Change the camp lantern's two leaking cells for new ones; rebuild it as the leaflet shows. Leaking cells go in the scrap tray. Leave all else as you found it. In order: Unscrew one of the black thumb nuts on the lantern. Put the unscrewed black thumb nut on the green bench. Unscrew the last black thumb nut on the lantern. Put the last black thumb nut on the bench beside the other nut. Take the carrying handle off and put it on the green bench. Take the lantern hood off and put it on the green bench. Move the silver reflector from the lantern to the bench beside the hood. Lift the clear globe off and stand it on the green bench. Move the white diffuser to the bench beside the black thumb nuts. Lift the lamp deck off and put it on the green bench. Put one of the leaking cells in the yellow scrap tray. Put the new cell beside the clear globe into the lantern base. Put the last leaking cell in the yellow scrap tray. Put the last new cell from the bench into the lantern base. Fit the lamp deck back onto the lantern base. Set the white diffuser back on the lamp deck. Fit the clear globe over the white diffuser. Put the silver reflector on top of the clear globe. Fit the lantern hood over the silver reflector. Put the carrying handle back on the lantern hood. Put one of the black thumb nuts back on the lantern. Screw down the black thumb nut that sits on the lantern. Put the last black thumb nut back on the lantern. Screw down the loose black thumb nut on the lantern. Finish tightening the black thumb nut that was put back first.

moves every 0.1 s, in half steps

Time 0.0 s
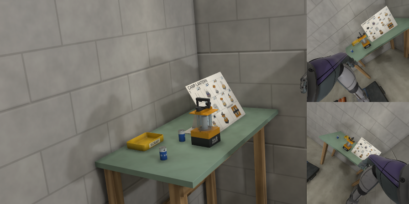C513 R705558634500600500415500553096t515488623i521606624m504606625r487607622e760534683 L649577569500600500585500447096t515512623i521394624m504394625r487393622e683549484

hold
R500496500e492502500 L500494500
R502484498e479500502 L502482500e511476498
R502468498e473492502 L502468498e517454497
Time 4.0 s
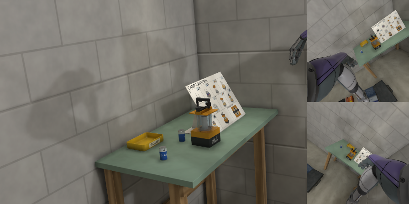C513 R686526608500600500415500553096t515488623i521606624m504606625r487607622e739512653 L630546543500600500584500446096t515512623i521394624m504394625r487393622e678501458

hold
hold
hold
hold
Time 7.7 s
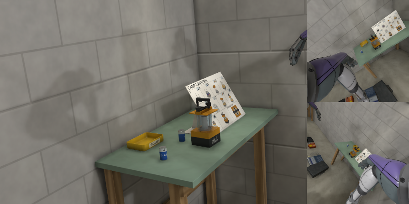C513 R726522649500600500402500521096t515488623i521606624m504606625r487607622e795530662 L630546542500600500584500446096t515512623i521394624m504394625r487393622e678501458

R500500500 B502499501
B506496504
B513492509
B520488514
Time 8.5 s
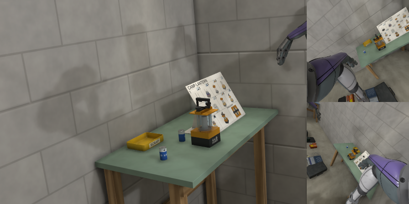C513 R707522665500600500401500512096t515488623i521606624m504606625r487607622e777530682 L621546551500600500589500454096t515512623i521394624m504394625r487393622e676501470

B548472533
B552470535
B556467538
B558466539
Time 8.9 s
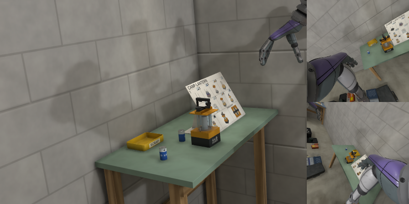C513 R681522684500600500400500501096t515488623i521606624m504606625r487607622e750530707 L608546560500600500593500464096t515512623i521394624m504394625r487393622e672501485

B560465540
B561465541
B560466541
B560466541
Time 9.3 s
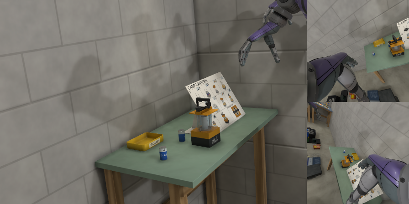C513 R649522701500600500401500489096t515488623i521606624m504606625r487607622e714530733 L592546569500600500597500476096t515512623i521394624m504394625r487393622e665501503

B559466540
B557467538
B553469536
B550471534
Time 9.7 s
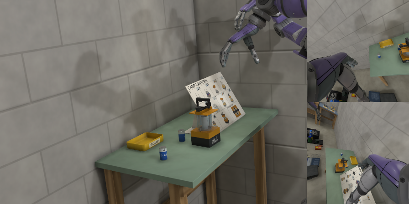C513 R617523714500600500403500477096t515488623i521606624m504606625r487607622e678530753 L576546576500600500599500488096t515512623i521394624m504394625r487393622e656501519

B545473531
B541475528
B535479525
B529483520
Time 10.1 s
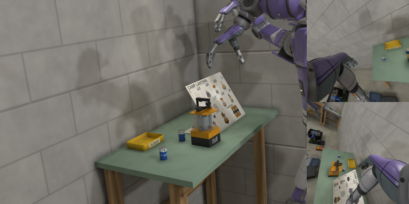C513 R595523720500600499405500470096t515488623i521606624m504606625r487607622e651530764 L565546580500600500600500496096t515512623i521394624m504394625r487393622e649501529

B523486516
B517490511
B509494506
hold
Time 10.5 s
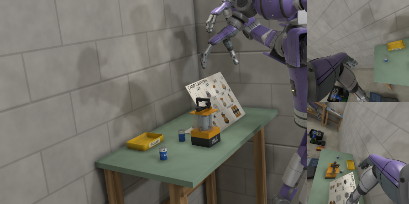C513 R586523722500600500406500467096t515488623i521606624m504606625r487607622e639530768 L560546580500600500600500499096t515512623i521394624m504394625r487393622e646501534

hold
hold
hold
hold
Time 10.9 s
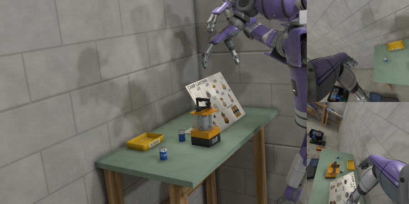C513 R587522721500600500406500467096t515488623i521606624m504606625r487607622e639530769 L561546580500600500600500499096t515512623i521394624m504394625r487393622e646501534

hold
hold
hold
R500502500 L500502500
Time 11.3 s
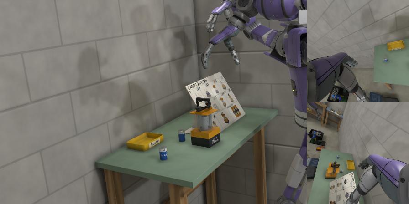C513 R587522721500600500406500467096t515488623i521606624m504606625r487607622e639530769 L561546580500600500600500499096t515512623i521394624m504394625r487393622e646501534

R496512501500500498500e488514499 L496512501500500498500e494510499
R492524500e474530499 L496528501e489526496
R492538498e465546499 L496540499500500498500e487544493
R496542499500500498500e467552499 L498542500e490554492
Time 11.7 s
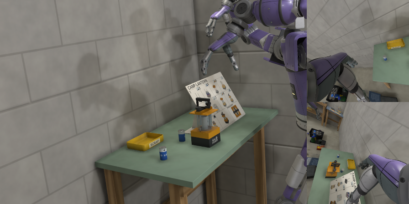C513 R585529721501600500406501467096t515488623i521606624m504606625r487607622e635536769 L560553580502600500600498499096t515512623i521394624m504394625r487393622e644506533

R502550500e471558500 L500550500500500498500e488560489
R502546500e475556501 L500546500e490558492
R502544500e478554499 L502544500e493558492
R502540500e480548500 L502538500e495556493
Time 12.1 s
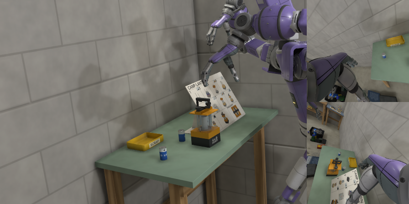C513 R586540721502600500406502467096t515488623i521606624m504606625r487607622e629549769 L560563580502600500600498499096t515512623i521394624m504394625r487393622e642519531

R502534500e484542499 L502534500e495552495
R502536500e490540500 L502536500e495552495
R502538500e496540501 L500538500e495550495
R500538500e498540502 L500536500500500502500e497548497
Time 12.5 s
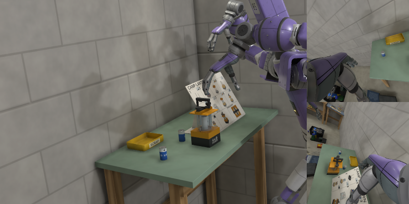C513 R586548721502600500406502467096t515488623i521606624m504606625r487607622e627558769 L561571580502600500600498499096t515512623i521394624m504394625r487393622e641530530

R500538498e498540502 L500538500e497550497
R502538498500500502500e498540502 L502538500e497548497
R502538500e500542502 L502538500e497546497
R502538500e498540502 L500538500e497544497
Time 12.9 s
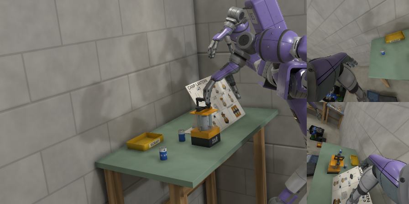C513 R586555721501600500406501467096t515488623i521606624m504606625r487607622e627567769 L561579580501600500600499499096t515512623i521394624m504394625r487393622e640541529

R500536500e496538501 L500536500e497544497
R500538500e498540502 L500536498e498544498
R502538500e498540502 L500538500e498544498
R502540500e500542502 L502542500e498546498
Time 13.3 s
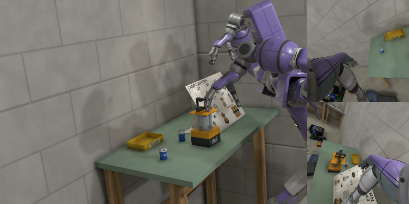C513 R587565721501600500406501467096t515488623i521606624m504606625r487607622e626575769 L561588580501600500600499499096t515512623i521394624m504394625r487393622e639551528

R502538500e496542501 L502538500500500502500e498546498
R502528500500500502500e488536498 L502528500e500538500
R500518500e490524498 L500518500e500524502
R500508500e498508500
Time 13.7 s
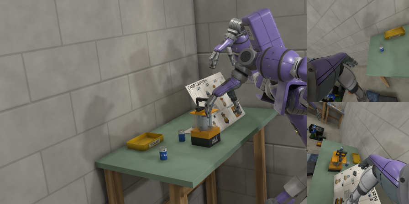C513 R587570721500600500406500467096t515488623i521606624m504606625r487607622e625582769 L561593580500600500600500499096t515512623i521394624m504394625r487393622e640559528

Re500502500
hold
hold
R500500500
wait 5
Lm500501500
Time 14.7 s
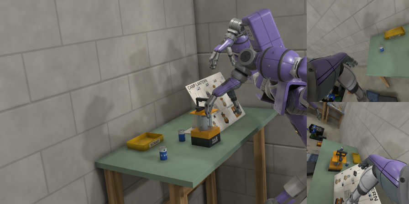C513 R587570721500600500406500467096t515488623i521606624m504606625r487607622e625583769 L561593580500600500600500499096t515512623i521394624m504394625r487393622e640559528

Li498500500m500515500r500508501
Li496500500m500547485r500538496
Li495500500m501554465r502562471
Lm502539454r503551451
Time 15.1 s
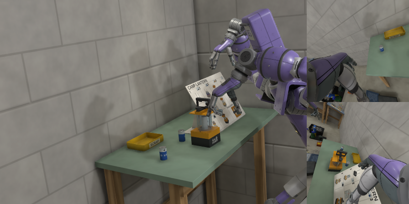C513 R587570721500600500406500467096t515488623i521606624m504606625r487607622e625583769 L561593580500600500600500499075t515512623i517395624m505448599r488449603e640559528

Li498500500m502515466r503524456
Lr501504475
Lr500500491
Lr500499496
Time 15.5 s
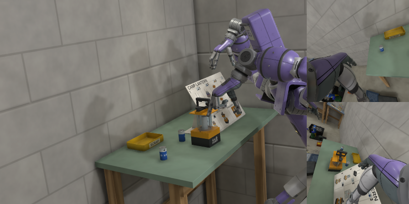C513 R587570721500600500406500467096t515488623i521606624m504606625r487607622e625583769 L561593580500600500600500499072t515512623i515394624m506456575r490460568e640559528

L502500500r500500498
L502500498502500500500
L505498497504500501500
L508496493508502500500
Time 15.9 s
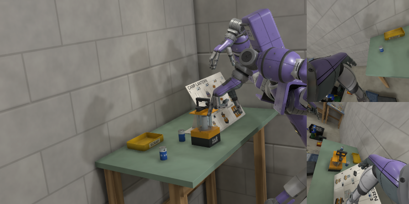C513 R587570721500600500406500467096t515488623i521606624m504606625r487607622e625583769 L562593580500600502600500499072t515512623i515394624m506456574r490460566e640561527

L510494492512502501500
L512494492514504501500e508540483
L513492495516508499500e504546482
L516492499520510500500e498562479
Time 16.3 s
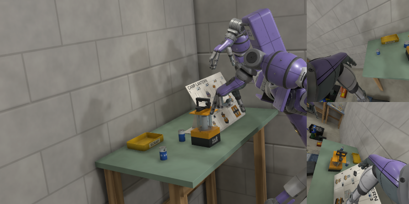C513 R587570721500600500406500467096t515488623i521606624m504606625r487607622e625583769 L565591579500599514600501494072t515512623i515394624m506456574r490460566e641570523

L515494505522514501500e488570481
L518492512524520501500e477576485
L519490518524526501500e466578489
L520488529524534503500e454582494
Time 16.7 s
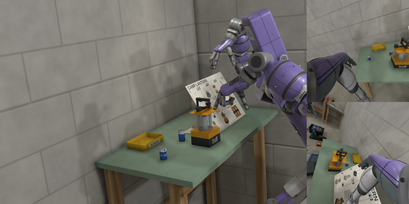C513 R587570721500600500406500467096t515488623i521606624m504606625r487607622e625583769 L569589583502595532597505478072t515512623i515394624m506456574r490460566e636587520

L520486539522540505500e436576501
L523482548519546506500e422570512
L525476554516552510500e409556524
L526474561512556511500e396542535
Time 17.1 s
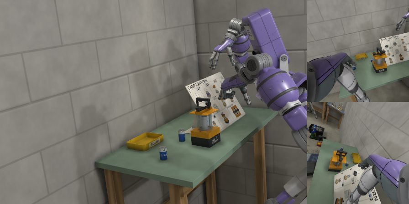C513 R587570721500600500406500467096t515488623i521606624m504606625r487607622e625583769 L574584594510590542583516446072t515512623i515394624m506456574r490460566e620602522

L515470564507558514500e386530545
L493470570507554516500e378514562
L465470578507546516500
L444472590505536513500
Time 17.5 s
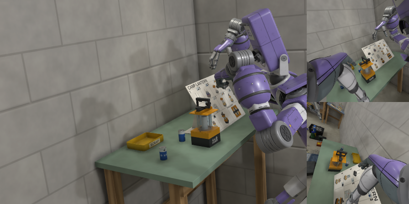C513 R587570721500600500406500467096t515488623i521606624m504606625r487607622e625583769 L571578610516590541554527421072t515512623i515394624m506456574r490460566e594606535

L437476605503532515500
L443480617499530516500e410468596
L455486625492526517500e424458596
L466492630488524520500e436452599
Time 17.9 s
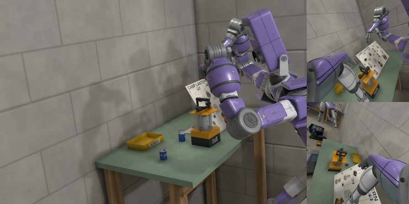C513 R587570721500600500406500467096t515488623i521606624m504606625r487607622e624583769 L560574636514593533532528409072t515512623i515394624m506456574r490460566e574599556

L479496630485522521500e451448596
L488502626483520521500e464446593
L496508616483518523500e475448589
Re498502500 L500512606483516523500e482454586
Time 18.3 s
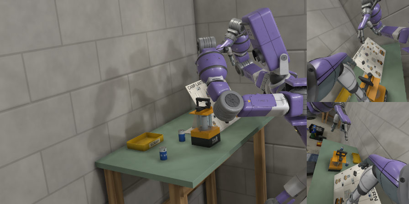C513 R587570721500600500406500467096t515488623i521606624m504606625r487607622e625582769 L557575662503598518512518402072t515512623i515394624m506456574r490460566e565586577

L504514595481512523500e491456580
Re498502500 L505518583481510523500e497462571
L506514569485510521500e502464560
L506514557488508518500e504470550
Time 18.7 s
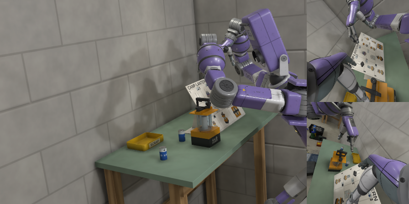C513 R587570721500600500406500467096t515488623i521606624m504606625r487607622e625582769 L558578679489599504502505400072t515512623i515394624m506456574r490460566e564577594

L504514540491504512500e503484535
L502508529494504509500e503488523
L503506517497502505500
hold
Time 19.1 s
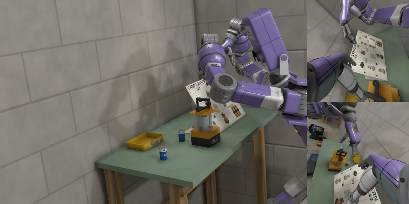C513 R587570721500600500406500467096t515488623i521606624m504606625r487607622e625582769 L559580685483599500500500400072t515512623i515394624m506456574r490460566e565574600

L500500500500500502500
hold
hold
L500492500t500498500i500501500
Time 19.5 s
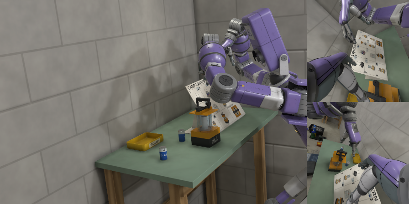C513 R587570721500600500406500467096t515488623i521606624m504606625r487607622e625582769 L558580684482598500500500400072t515512623i515395624m506456574r490460566e565574600

L500482500t500493502i500507502
L502470500t500488501i500512501
L500464500t500485501i500515501
L500464500i500512500
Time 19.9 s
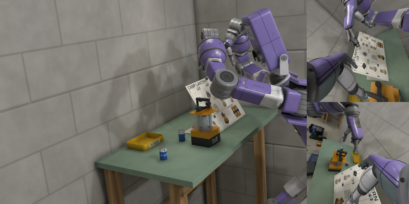C513 R587570721500600500406500467096t515488623i521606624m504606625r487607622e625582769 L558573684482598500500500400049t515497625i515410625m506456574r490460566e566570601

L500466500t500490500i500512500
L500472500t500489500i500512500
L500482500t500489500i500512500
L500496500t500491500i500505500
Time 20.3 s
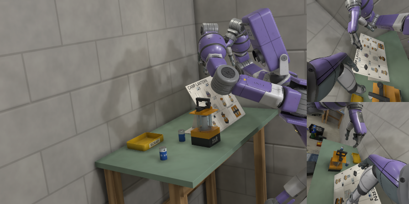C513 R587570721500600500406500467096t515488623i521606624m504606625r487607622e625582769 L559568684483598500499500400029t515485625i515425626m506456574r490460566e568566603

L500506500t500492500i500505500
L498518500t500490498i501514497m500500499r500500499
L500528500t500500499i500502500m500501500r500499500
L500540500t500496499i500503499
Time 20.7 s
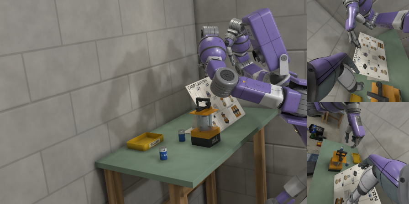C513 R587570721500600500406500467096t515488623i521606624m504606625r487607622e625582769 L559573684482598500500500400019t515478624i516432625m506457574r490460566e567569602

L500548500t500502501i499495501r500500501
L500556500
L500560500
L500562500e491534484
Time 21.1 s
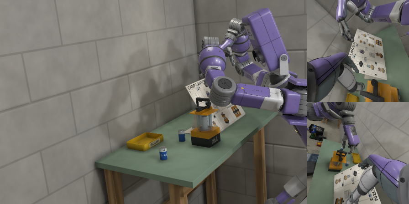C513 R587570721500600500406500467096t515488623i521606624m504606625r487607622e625582769 L559585685482598500500500400021t515479625i515429625m507457574r490460566e564577599

L500558500
L500558500
L500556500
L500548500
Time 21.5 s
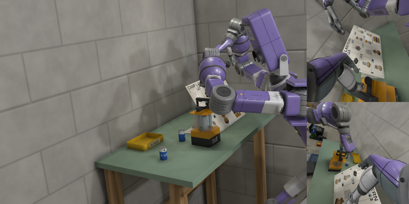C513 R587570721500600500406500467096t515488623i521606624m504606625r487607622e625583769 L559598685482598500500500400021t515479625i515429625m507457574r490460566e563584596

L500538500
L500528500
L500518500
L500510500
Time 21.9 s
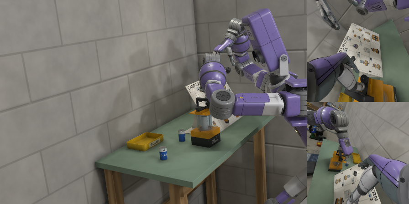C513 R587570721500600500406500467096t515488623i521606624m504606625r487607622e625583769 L559603684482598500500500400021t515479625i515429625m507457574r490460566e562589595

L500504500
hold
hold
L502520498t500499500
L503536497t500496500i500502500
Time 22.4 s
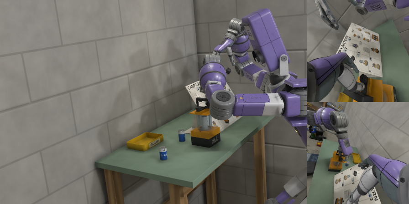C513 R587570721500600500406500467096t515488623i521606624m504606625r487607622e625583769 L559605684482598500500500400021t515478625i515429625m507457574r490460566e562590594

L500528498t500490500i500508500
L500510500500498500500t500487500i501511500
L500500500500490500500t500494500i500507500m500499500
L500500500500482500500t501494498i501505498m500499499r500500499
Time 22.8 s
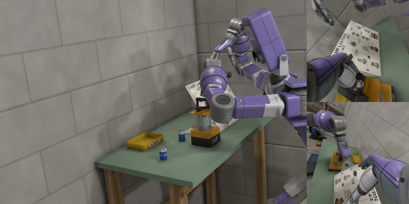C513 R587570721500600500406500467096t515488623i521606624m504606625r487607622e625583769 L559608684482598499503500400011t515472626i515434626m507457574r490460566e562592594

L500502500500474500500t502487495i502512495m500500497r500500497
L500500500500468500500t502483494i502515494m500500497
L500500502500462500500t503487496i502512496m500500497r500500497e502474502
L500500502500458500500t503489497i501510498m500500497r500500497
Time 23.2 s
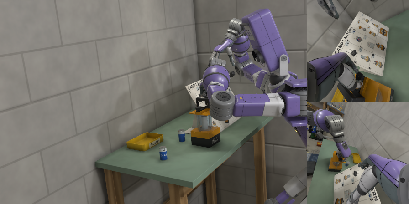C513 R587570721500600500406500467096t515488623i521606624m504606625r487607622e625583769 L559609684483598495526500403010t513471624i516435624m507456571r490460563e562589594

L500498502500456500500t503494498i500504499m500500497r500500497
L500500502500456500500m500500497r500500497
L500500502500456500500t503493498i500505498m500500497r500500497
L500500502500458500500t504490498i501507499m500500497
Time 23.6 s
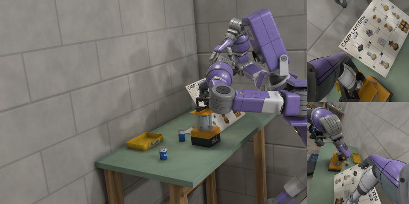C513 R587570721500600500406500467096t515488623i521606624m504606625r487607622e625583769 L559609684486599490556500417011t514471624i515435624m507456567r490460559e563584598

L502500502500472500500t504488497i502508498m500500497r500499498
Lt504487497i502510498m500500497
R500500500 L502500502500498500500t504485496i502511497m500499498r500499498
Lt504484495i501513496r500499499
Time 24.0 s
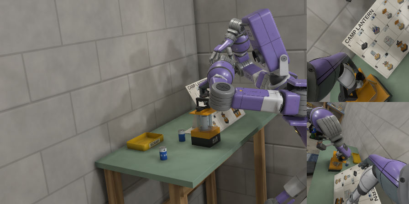C513 R587570721500600500406500467096t515488623i521606624m504606625r487607622e625583769 L559609684487599489567500425010t514471624i516436625m507456563r490459557e563582601

hold
Lr499499499
L500500502500496500500t504485496i502512496
L500498502500472500500e507470516
